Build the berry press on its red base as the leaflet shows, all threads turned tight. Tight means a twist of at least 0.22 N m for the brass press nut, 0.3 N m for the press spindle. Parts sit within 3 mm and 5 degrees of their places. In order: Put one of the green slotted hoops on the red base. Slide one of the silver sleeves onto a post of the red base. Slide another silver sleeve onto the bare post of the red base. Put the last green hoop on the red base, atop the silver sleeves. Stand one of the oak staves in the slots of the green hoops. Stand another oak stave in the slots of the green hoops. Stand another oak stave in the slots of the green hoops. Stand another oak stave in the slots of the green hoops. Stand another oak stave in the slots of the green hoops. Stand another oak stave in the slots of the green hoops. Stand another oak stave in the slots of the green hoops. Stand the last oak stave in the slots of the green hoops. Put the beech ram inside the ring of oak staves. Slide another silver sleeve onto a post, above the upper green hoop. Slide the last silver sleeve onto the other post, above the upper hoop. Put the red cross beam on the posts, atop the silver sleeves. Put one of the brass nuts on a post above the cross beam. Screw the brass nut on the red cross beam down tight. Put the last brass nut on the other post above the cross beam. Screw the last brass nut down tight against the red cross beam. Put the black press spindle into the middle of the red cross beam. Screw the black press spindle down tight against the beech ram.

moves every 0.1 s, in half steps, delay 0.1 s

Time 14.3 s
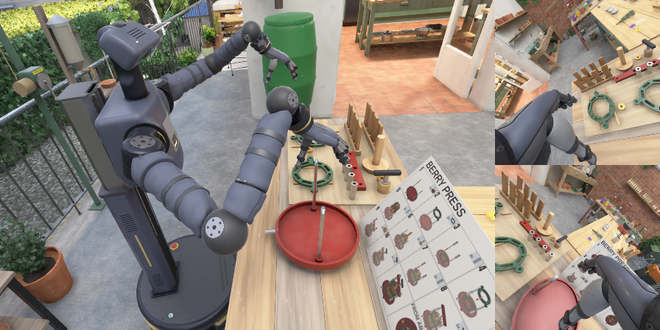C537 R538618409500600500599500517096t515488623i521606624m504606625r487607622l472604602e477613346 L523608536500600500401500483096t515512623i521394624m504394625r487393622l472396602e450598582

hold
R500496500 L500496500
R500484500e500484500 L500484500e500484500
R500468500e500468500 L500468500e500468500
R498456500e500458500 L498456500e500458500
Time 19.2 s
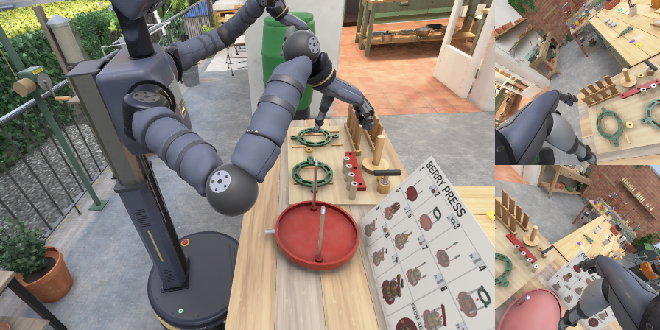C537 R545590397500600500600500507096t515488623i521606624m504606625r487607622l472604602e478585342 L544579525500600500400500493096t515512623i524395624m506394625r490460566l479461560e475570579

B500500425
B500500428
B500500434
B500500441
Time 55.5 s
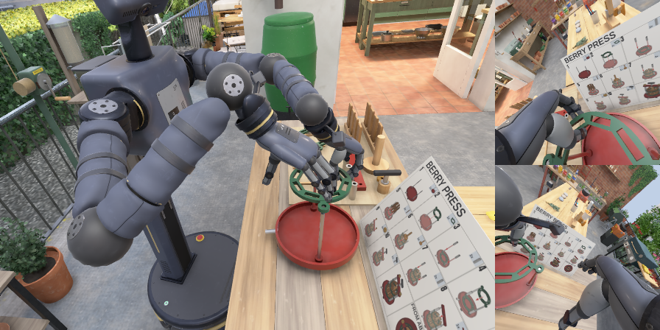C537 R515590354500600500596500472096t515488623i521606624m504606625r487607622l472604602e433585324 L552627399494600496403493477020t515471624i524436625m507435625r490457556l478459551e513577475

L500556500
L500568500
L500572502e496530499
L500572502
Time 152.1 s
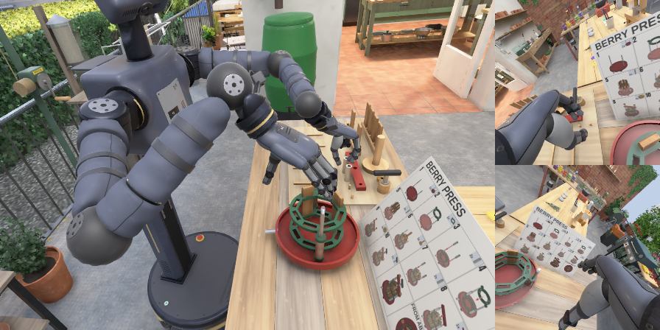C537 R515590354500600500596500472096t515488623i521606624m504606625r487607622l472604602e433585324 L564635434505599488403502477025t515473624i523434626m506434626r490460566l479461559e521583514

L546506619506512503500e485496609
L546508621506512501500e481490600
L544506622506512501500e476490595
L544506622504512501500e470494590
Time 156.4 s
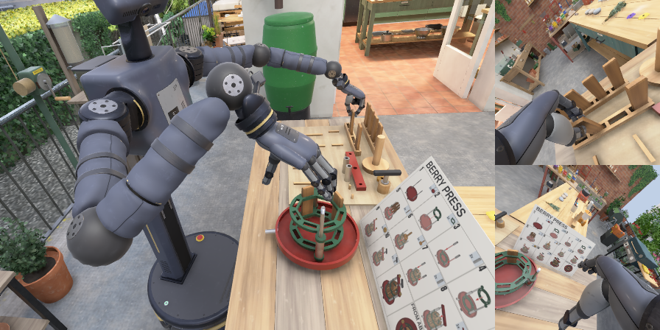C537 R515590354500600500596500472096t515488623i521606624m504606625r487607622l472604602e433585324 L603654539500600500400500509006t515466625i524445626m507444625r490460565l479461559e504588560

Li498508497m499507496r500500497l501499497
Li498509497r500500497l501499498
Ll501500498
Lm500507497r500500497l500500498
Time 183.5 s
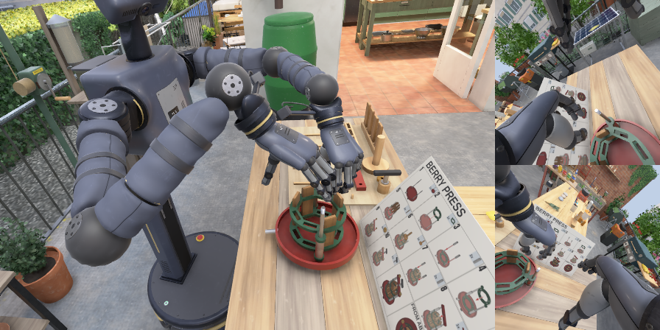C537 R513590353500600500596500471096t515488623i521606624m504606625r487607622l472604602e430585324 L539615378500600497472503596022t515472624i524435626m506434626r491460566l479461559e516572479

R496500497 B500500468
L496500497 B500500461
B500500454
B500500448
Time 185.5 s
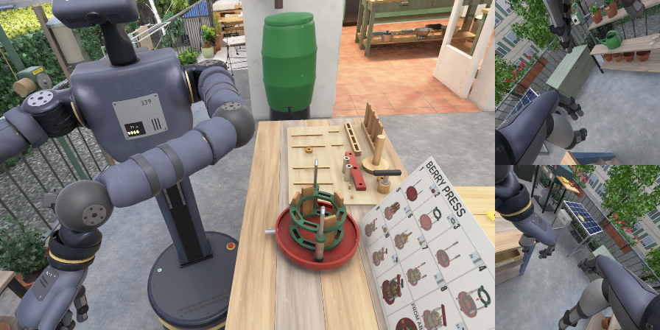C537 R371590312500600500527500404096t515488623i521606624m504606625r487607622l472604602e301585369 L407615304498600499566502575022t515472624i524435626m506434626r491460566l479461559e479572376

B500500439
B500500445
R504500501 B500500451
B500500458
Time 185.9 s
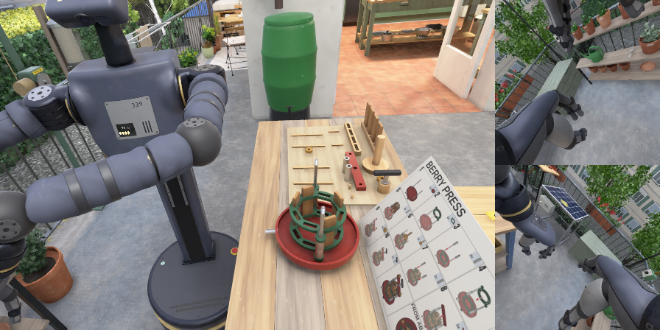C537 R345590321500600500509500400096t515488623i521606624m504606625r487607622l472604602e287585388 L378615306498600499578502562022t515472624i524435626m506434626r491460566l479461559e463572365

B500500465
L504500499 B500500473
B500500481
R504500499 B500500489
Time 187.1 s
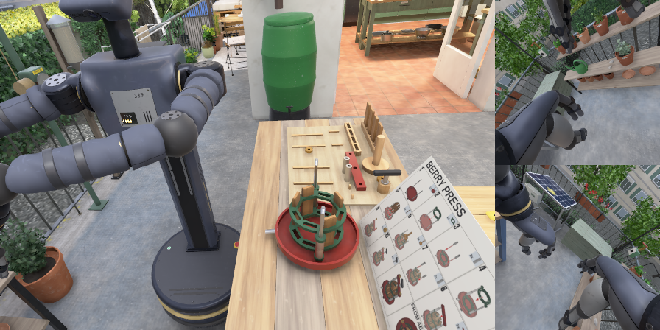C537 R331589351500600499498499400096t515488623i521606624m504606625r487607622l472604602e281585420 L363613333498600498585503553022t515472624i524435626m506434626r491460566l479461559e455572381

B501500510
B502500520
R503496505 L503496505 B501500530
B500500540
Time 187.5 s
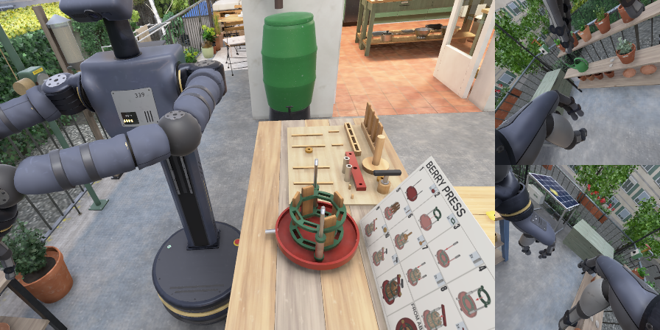C537 R336591344500600501502501400096t515488623i521606624m504606625r487607622l472604602e285585412 L368616327498600500582502557022t515472624i524435626m506434626r491460566l479461559e460572383

R507494507 L505494507 B499500548
B500500556
R502504492 L503504493 B500500563
R503502496 B500500569
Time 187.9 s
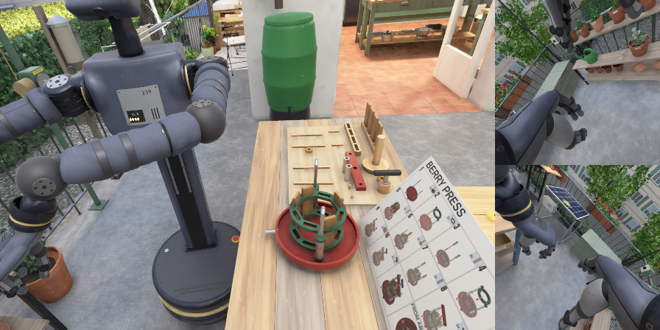C537 R358590336500600500517500402096t515488623i521606624m504606625r487607622l472604602e298585393 L393615325498600499573502568022t515472624i524435626m506434626r491460566l479461559e476572393

B500500573
B500500577
B500500580
L500500500500498500500 B500500581
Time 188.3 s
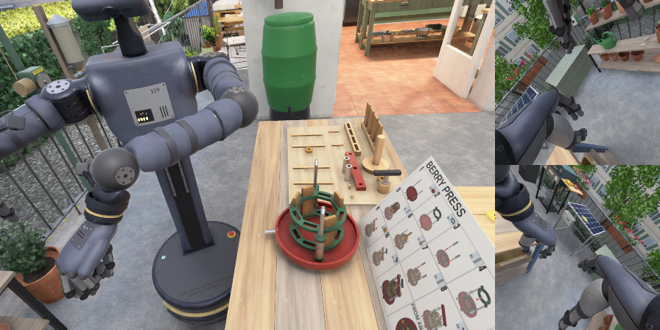C537 R392590329500600500539500408096t515488623i521606624m504606625r487607622l472604602e321585371 L428615326498600498556503583022t515472624i524435626m506434626r491460566l479461559e494572412

R500500498 B500500580
B500500579
B500500577
B500500573
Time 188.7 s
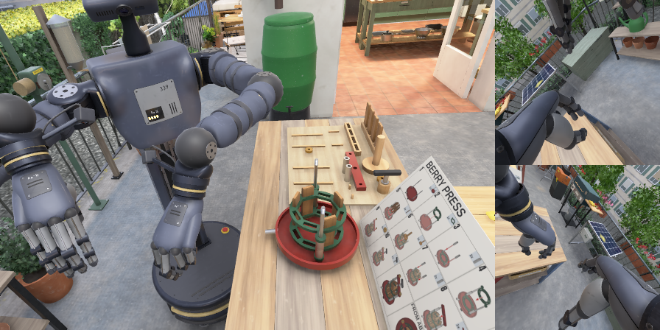C537 R429590330500600500560500420096t515488623i521606624m504606625r487607622l472604602e350585354 L465615335499600498533502594022t515472624i524435626m506434626r491460566l479461559e508572435

B500500567
B500500561
R496500499 B500500554
L498500500 B500500546
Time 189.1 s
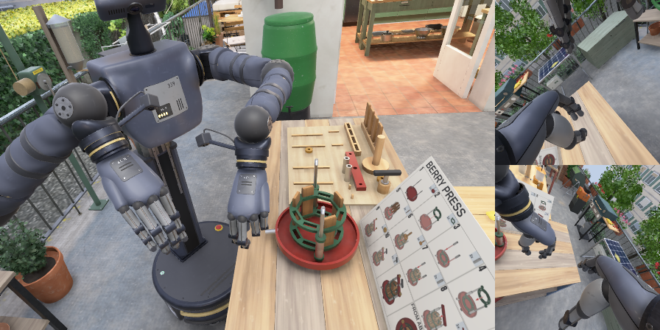C537 R459590338500600500574500433096t515488623i521606624m504606625r487607622l472604602e375585346 L493615350499600498514503599022t515472624i524435626m506434626r490460566l479461559e515572455

B500500537
L496500499 B500500528
R496500499 B500500518
L496500497500502500500 B500500508
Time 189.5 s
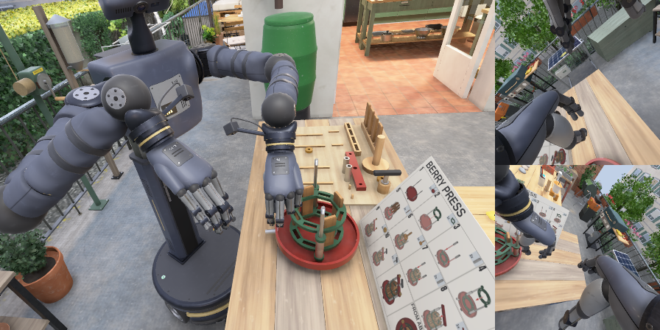C537 R473590344500600500581500441096t515488623i521606624m504606625r487607622l472604602e387585343 L506615360499600497504503600022t515472624i524435626m506434626r491460566l479461559e517572464

hold
hold
R498500500
hold
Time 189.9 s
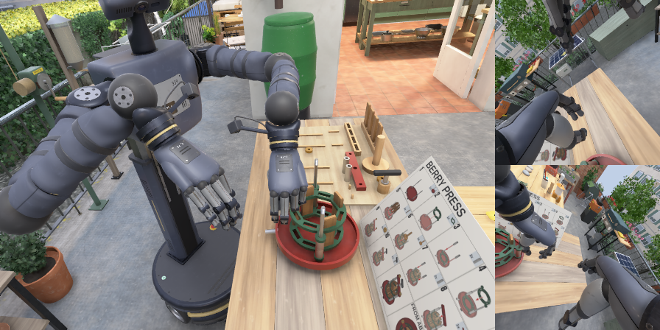C537 R474590344500600500581500442096t515488623i521606624m504606625r487607622l472604602e387585343 L506615360499600497504503600022t515472624i524435626m506434626r491460566l479461559e517572465

hold
L506496511
L514496523500498500500t500501500i500499500m500499500
L529498548502494498500
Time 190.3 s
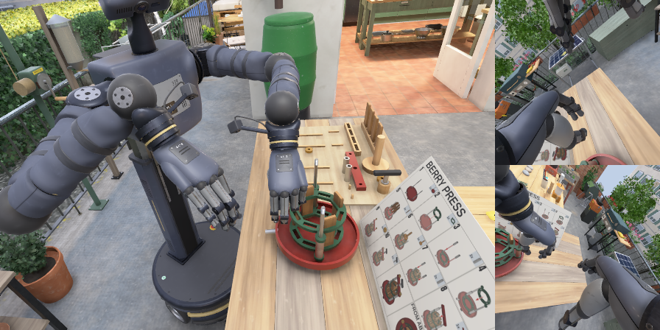C537 R473590344500600500581500442096t515488623i521606624m504606625r487607622l472604602e387585343 L507615361499600497504503600022t515472624i524435626m506434626r491460566l479461559e519572467

L545504574502490498500
L559506595503486496500e552494589
L565508606505482497500e548488599
L566506611505480497500e541486604
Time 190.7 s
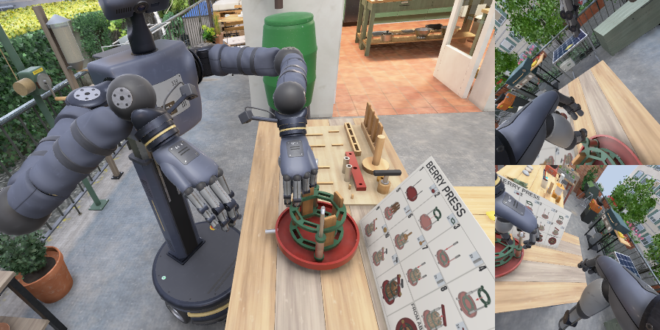C537 R474590344500600500581500442096t515488623i521606624m504606625r487607622l472604602e387585343 L518616378502600499495501600024t515473624i524434626m506433626r491460566l479461559e529571485

L564510610507480495500
L565508608507478495500
L565510608507476495500
L567510609507474495500
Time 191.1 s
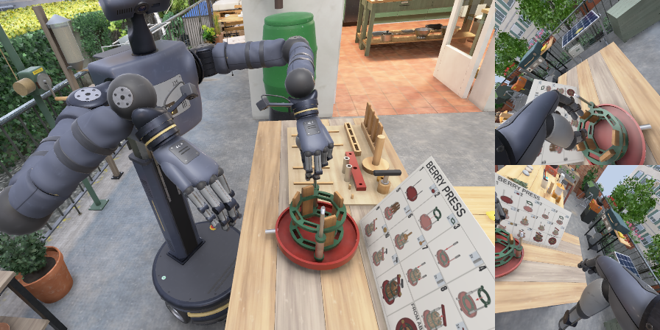C537 R474590344500600500581500442096t515488623i521606624m504606625r487607622l472604602e387585343 L532618402505600503479498598024t515473624i524434626m506433626r491460566l479461559e535570507

L567510609507474493500e504490595
L567512609507474493500
L565512606507472493500
L565514606507470493500
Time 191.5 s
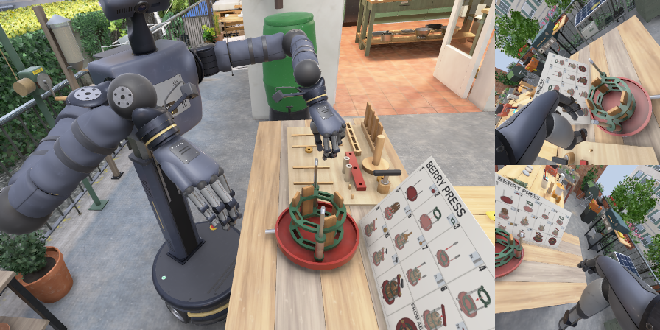C537 R474590344500600500581500442096t515488623i521606624m504606625r487607622l472604602e387585343 L547620426508599509460495591024t515473624i524434626m506433626r491460566l479461559e535570527

L567514607507470493500
L567516609509470494500e482498570
Re500500500 L565518608509470494500
L565516606507470493500
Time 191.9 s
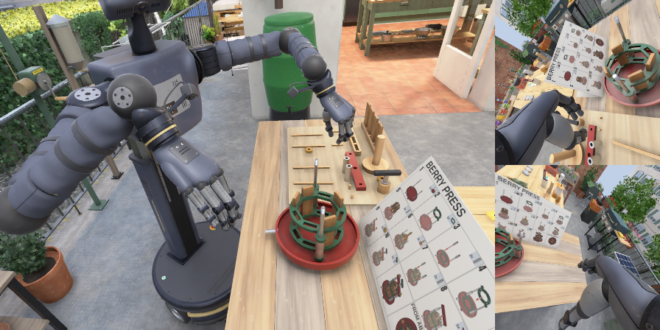C537 R474590344500600500581500442096t515488623i521606624m504606625r487607622l472604602e387585343 L561624450510598517440493579024t515473624i524434626m506433626r491460566l479461559e531570543

L567518607508470491500
L567520609508470491500
L567518607507470493500
L567518607507470493500
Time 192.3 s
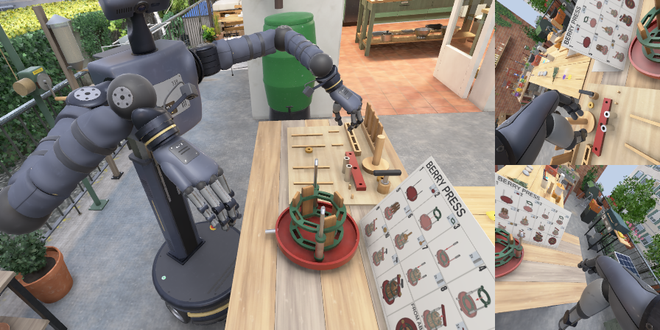C537 R474590344500600500581500442096t515488623i521606624m504606625r487607622l472604602e387585343 L576627473511596524423493563024t515473624i524434626m506433626r491460566l479461559e526572555

L567518607507472493500
L565518606507472493500
L565518606507472493500
L567518607507474493500e488502522
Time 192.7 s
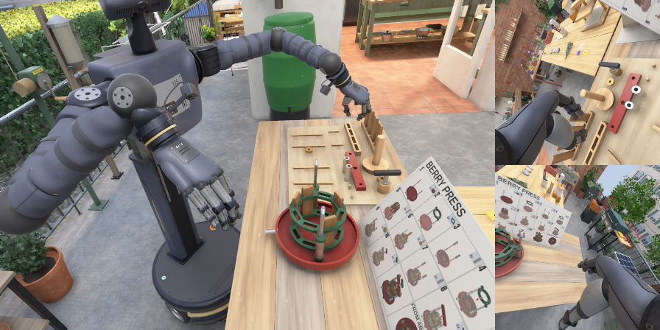C537 R474590344500600500581500442096t515488623i521606624m504606625r487607622l472604602e387585343 L590631497509595531411494545024t515473624i524434626m506433626r491460566l479461559e522575562

L567518607507474493500e491500515
L567516607505476493500e494504509
L567518609505478493500e498504508
L567518609505480493500
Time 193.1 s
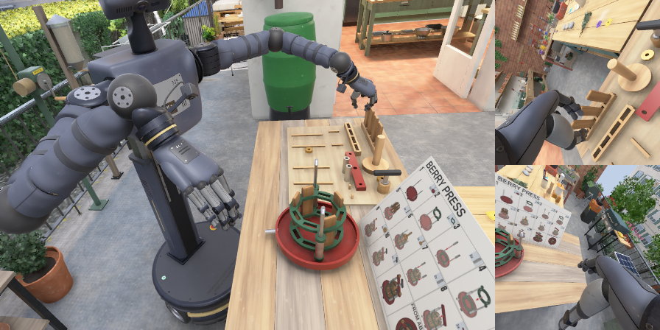C537 R474590344500600500581500442096t515488623i521606624m504606625r487607622l472604602e387585343 L605635520507593537404496527024t515473624i524434626m506433626r491460566l479461559e521575564

L565516604505480495500
L563516598505484495500
L556516588503488494500
L545518572503490496500
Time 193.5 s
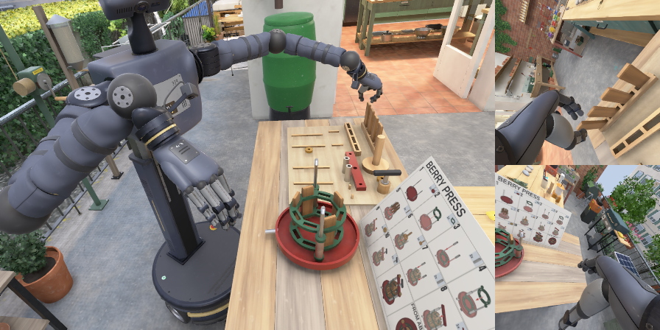C537 R474590344500600500581500442096t515488623i521606624m504606625r487607622l472604602e387585343 L619639543505591541401499514024t515473624i524434626m506433626r491460566l479461559e522577562

L533520551502494498500
L517520526
L507518507500500498500
L502512500
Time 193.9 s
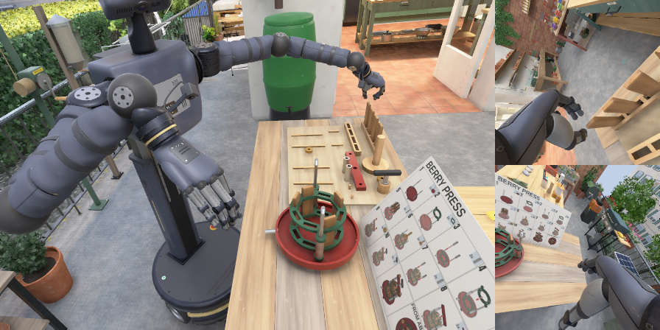C537 R474590344500600500581500442096t515488623i521606624m504606625r487607622l472604602e387585343 L625643553503591542400499510024t515473624i524434626m506433626r491460566l479461559e524580558

hold
hold
hold
hold
L498512500500498500500
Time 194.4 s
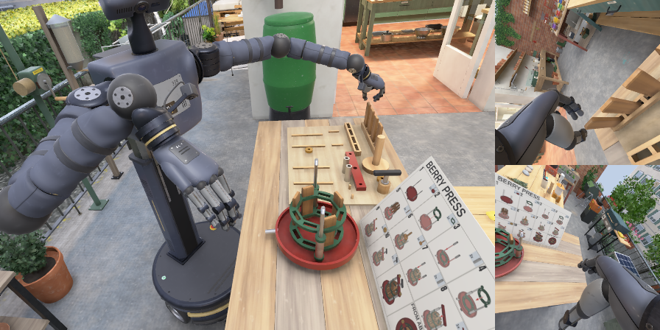C537 R474590344500600500581500442096t515488623i521606624m504606625r487607622l472604602e387585343 L625644553504591542400500510024t515473624i524434626m506433626r491460566l479461559e525580558

L498524500
L500536498
L500542498e507506485
L500536500e507506487
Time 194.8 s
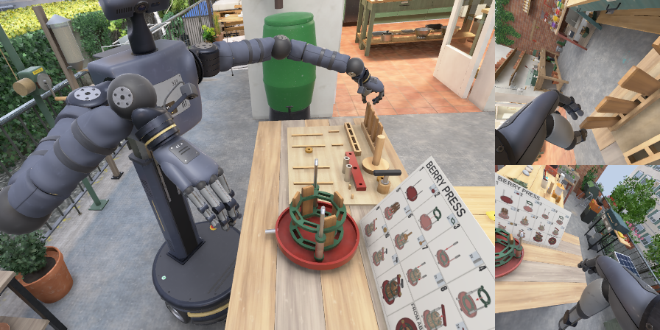C537 R474590344500600500581500442096t515488623i521606624m504606625r487607622l472604602e387584343 L625650552504591542400500509024t515473624i524434626m506433626r491460566l479461559e526582556

L500522500
hold
L500502500
hold
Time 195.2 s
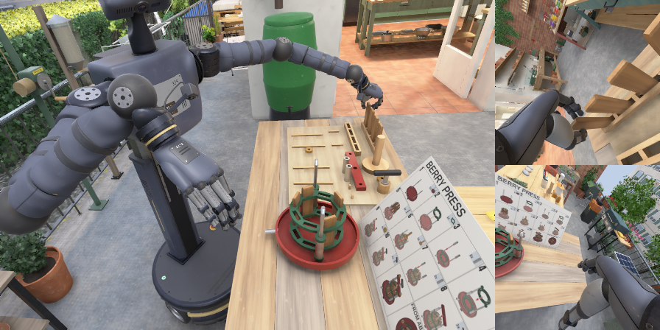C537 R474590344500600500581500442096t515488623i521606624m504606625r487607622l472604602e387585343 L625654552504591542400500509024t515473624i524434626m506433626r491460566l479461559e526583555

Lt500495500i500506500m500506500
hold
Lt500495500i500507500m500506500
Lt500496500i500507500m500506500
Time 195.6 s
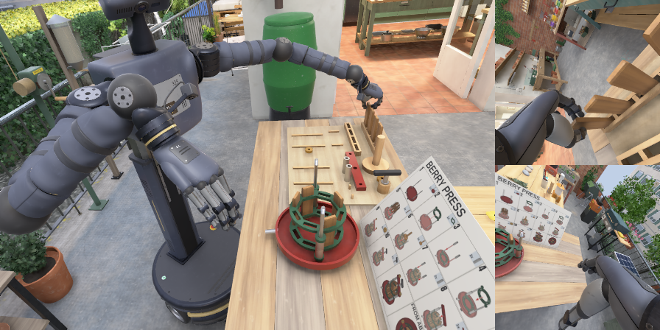C537 R474590344500600500581500442096t515488623i521606624m504606625r487607622l472604602e387585343 L625655552504591542400500509014t515468624i524439626m506439626r491460566l479461559e526583555

Lt500496500i500507500m500506500
Lt500496500i500507499m500506499
Lt500501500i500504499m500506499
Lt501495499i499503499m500502499
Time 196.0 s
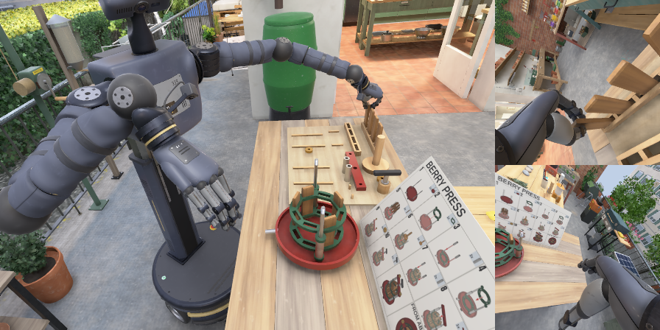C537 R474590344500600500581500442096t515488623i521606624m504606625r487607622l472604602e387585343 L625655552504591542400500509007t515467625i525445626m507445626r491460566l479461559e526583555

Lt501488496i498505498m499504498r500500498l500500498
Lt502481494i498507498m499505497r500500497
Li498508497m499506496l501500497
Li498509496m500508496r500500497
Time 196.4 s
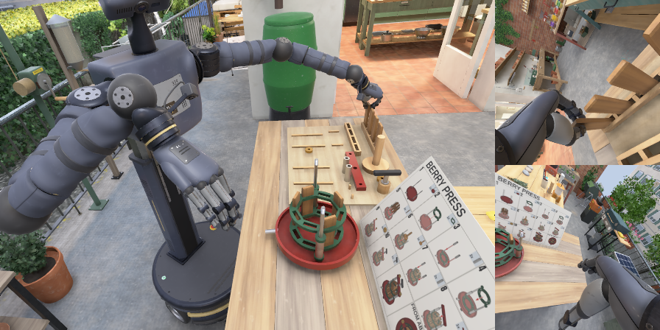C537 R474590344500600500581500442096t515488623i521606624m504606625r487607622l472604602e387585343 L625655552504591542400500509005t515465624i524445626m506445625r491460563l479461557e526583555

Li498510496r499500497l501499498
Ll500500498
Li498509497m499507497r500500497l500500498
L498492500
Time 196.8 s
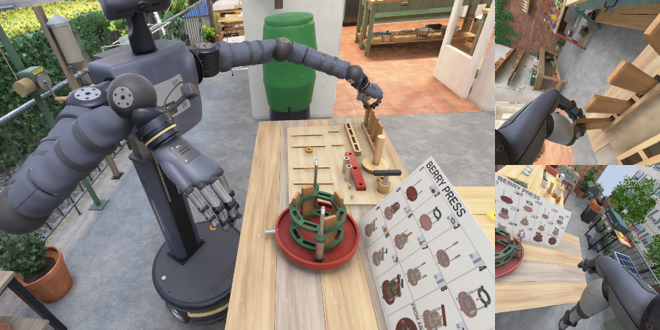C537 R474590344500600500581500442096t515488623i521606624m504606625r487607622l472604602e387585343 L625655552504591542400500509005t515465624i524446626m507445625r490460560l479460555e526583555

L498480500r500499497l500499498
L500456500
L500426500
L500400500r500499498l500499498
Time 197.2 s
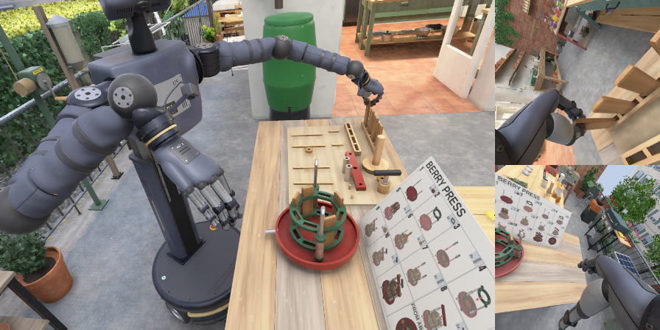C537 R474590344500600500581500442096t515488623i521606624m504606625r487607622l472604602e387585343 L625645552504591542400500509005t515465624i524446626m506445625r490459558l478459553e525580558

L500382500
L494378491
L483384474500502500500t502483494r499498499
L468412445500510500500e486470518
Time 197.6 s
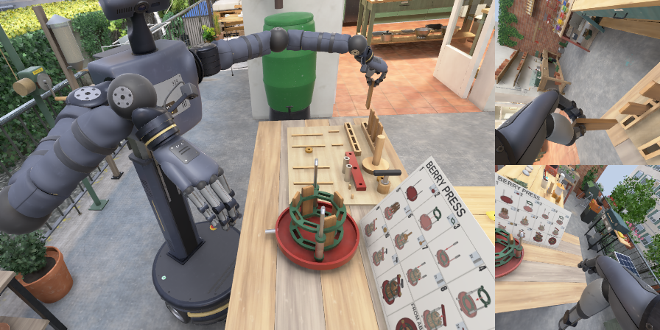C537 R474590344500600500581500442096t515488623i521606624m504606625r487607622l472604602e387585343 L623620550504591542400500510005t515465624i524446626m506445625r490458556l478458551e522573562

L451454415500520502500
L439482395500526502500
L434494389500528500500
L434498389500532500500
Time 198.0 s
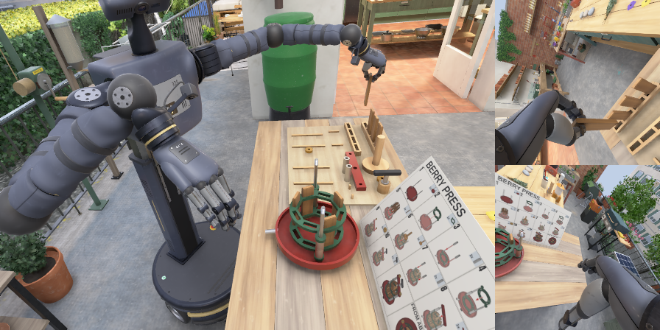C537 R474590344500600500581500442096t515488623i521606624m504606625r487607622l472604602e387585343 L611613529512591541404501527005t515465624i524446626m506445626r489457556l478458551e519571566

L434500389500534502500
L434498387500536502500
L434496387500538502500e506490491
L434496389500542502500
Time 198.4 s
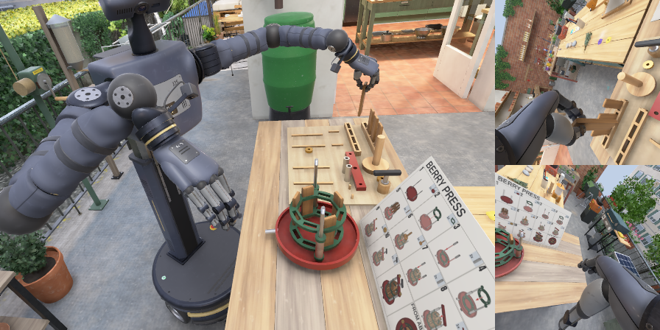C537 R474590344500600500581500442096t515488623i521606624m504606625r487607622l472604602e387585343 L597613505522590537414500552005t515465624i524446626m506445626r489457556l478458551e519571566

L433496391500542502500
L433498391500544502500
L435496392498544500500
L435496392498544500500
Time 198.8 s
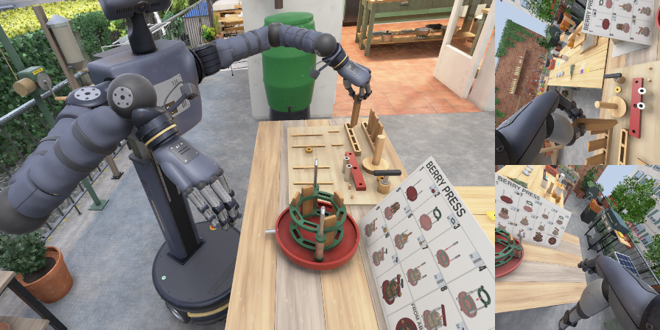C537 R474590344500600500581500442096t515488623i521606624m504606625r487607622l472604602e387585343 L583612481533590528436500576005t515465624i524446626m506445626r489457556l478458551e523570561

L435496392500546502500e521486463
L435496392500546502500
L435494392500546500500
L435496392500546500500
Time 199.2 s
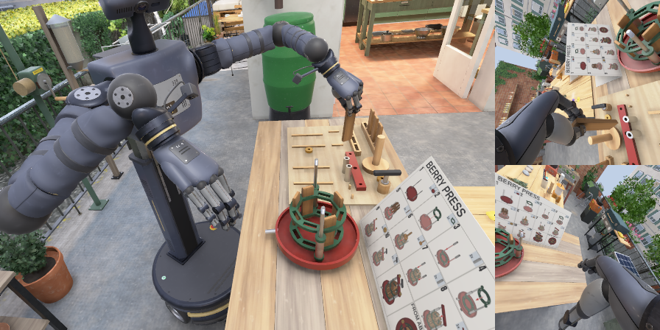C537 R474590344500600500581500442096t515488623i521606624m504606625r487607622l472604602e387585343 L569611457540590515465499594005t515465624i524446626m506445626r489457556l478458551e528568551

L437494394498544502500
L437494394498544502500e521486433
L437496394500542500500
L437494392500542500500
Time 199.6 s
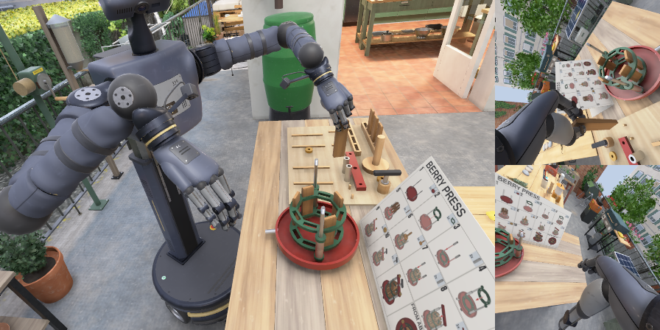C537 R474590344500600500581500442096t515488623i521606624m504606625r487607622l472604602e387585343 L556610434542591502498499600005t515465624i524446626m506445626r489457556l478458551e533565536

L437494392498540502500
L437496392498538500500
L437496392498536500500e504492403
L437496392500532500500
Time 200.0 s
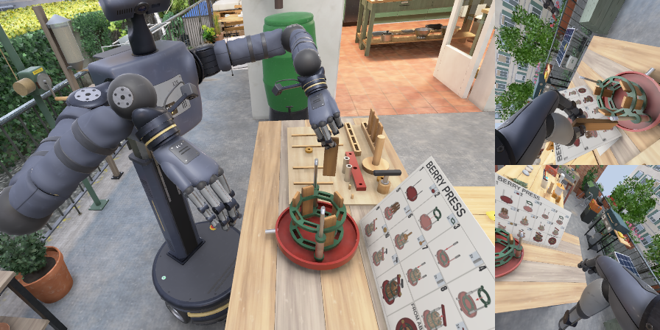C537 R474590344500600500581500442096t515488623i521606624m504606625r487607622l472604602e387585343 L542609409541591489526500596005t515465624i524446626m506445626r489457556l478458551e535565516

L437494392500530500500
L440502399500526500500
L446510408498522500500
L460528431498516500500e484516434
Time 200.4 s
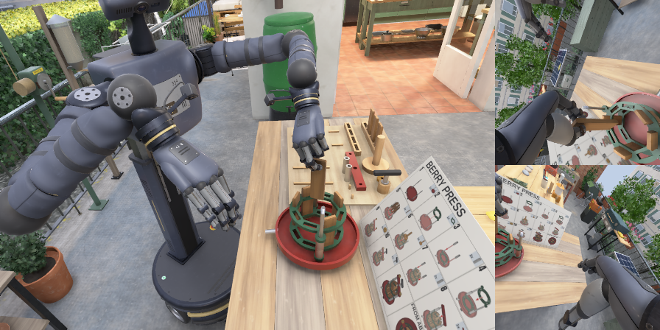C537 R473590344500600500581500442096t515488623i521606624m504606625r487607622l472604602e387585343 L529610387538591482545499589005t515465624i524446626m506445626r489457556l478458551e532566495

L477544461
L491546484
L498534498
L500518502
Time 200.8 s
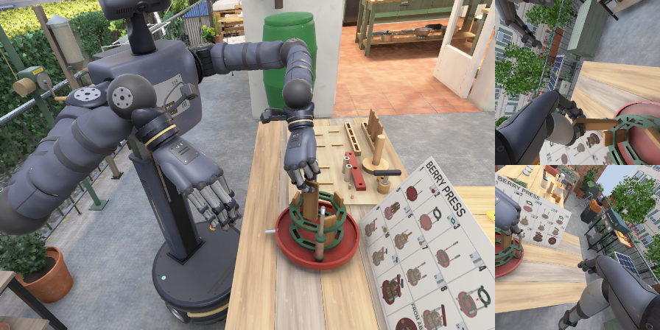C537 R474590344500600500581500442096t515488623i521606624m504606625r487607622l472604602e387585343 L526618381537591480548500588005t515465624i524446626m506445626r489457556l478458551e531570489

L500508502
hold
hold
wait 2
L502500500498498502500
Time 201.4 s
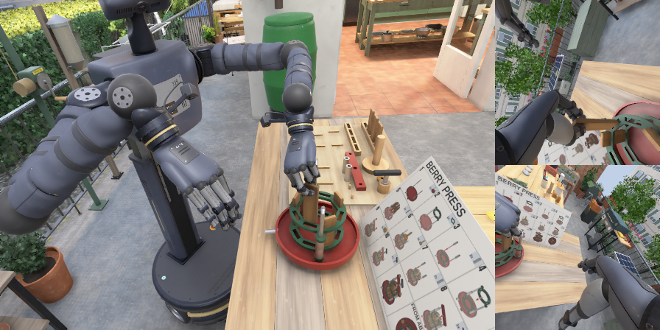C537 R474590344500600500581500442096t515488623i521606624m504606625r487607622l472604602e387585343 L526619381537591480548500588005t515465624i524446626m506445626r489457556l478458551e531571490

L502504500495498503500
L502506500495496503500
hold
L500504500498498502500
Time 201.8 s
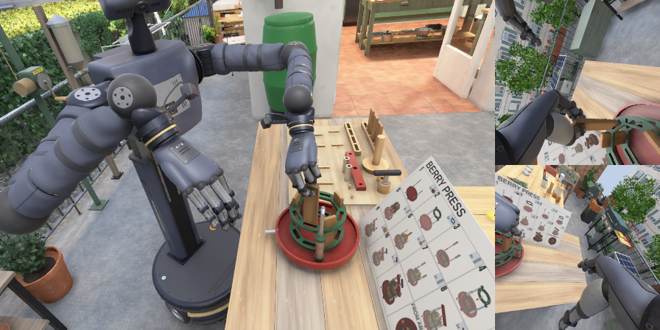C537 R474590344500600500581500442096t515488623i521606624m504606625r487607622l472604602e387585343 L526620381536591478546503589005t515465624i524446626m506445626r489457556l478458551e531572491

L500506500
L500506502
L500508502
L500512500
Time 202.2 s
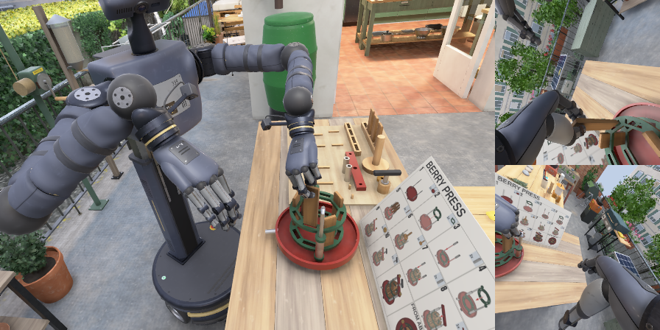C537 R474590344500600500581500442096t515488623i521606624m504606625r487607622l472604602e387585343 L526622381536591478545504589005t515465624i524446626m506445626r489457556l478458551e532573491

L500516500
hold
hold
L500500500
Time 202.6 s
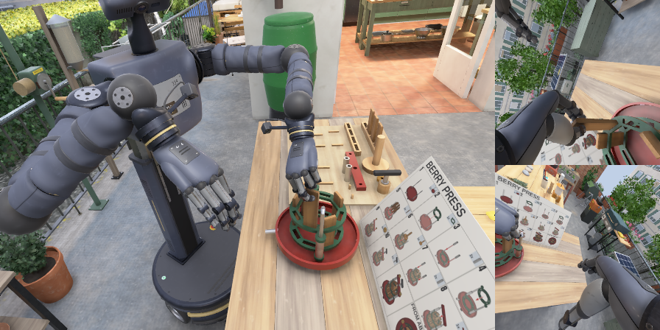C537 R474590344500600500581500442096t515488623i521606624m504606625r487607622l472604602e387585343 L526624381536591478545504589005t515465624i524446626m506445626r489457556l478458551e531575491

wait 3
L498512502
L498524502
L500540500e499512496
L502552500
